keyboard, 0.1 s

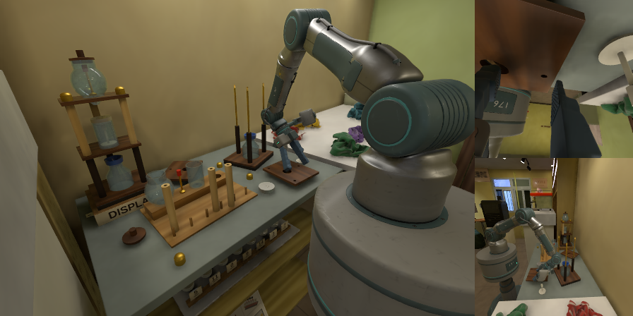R 259 407 834, 48 73 -49, 79 -12 60, 83. Base. Camera 453, -2 41 91, 100 6 0

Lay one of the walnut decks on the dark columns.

> a1 f2 s1 x3
